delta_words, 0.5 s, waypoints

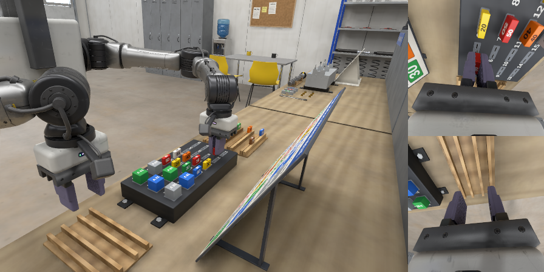R -201 274 356, 0 100 0, -55 0 -84, 40. L 48 325 647, 0 100 0, -84 0 54, 8. Base. Camera 409, 1 41 91, 100 -3 0

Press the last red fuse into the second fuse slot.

R down 1 L left 2 down 5 near 4 tipaway 0 close 8 B500500500
